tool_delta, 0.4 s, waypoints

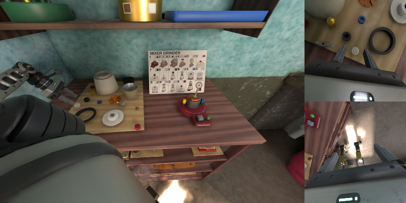R 332 178 72, 0 100 0, 75 0 -66, 110. L -447 371 440, 48 87 16, 30 1 -95, 51. Head 42 42. Camera 435, 0 66 75, 100 0 0

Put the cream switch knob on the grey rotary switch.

R500500500500500500500 L482502530500499499500 E499500
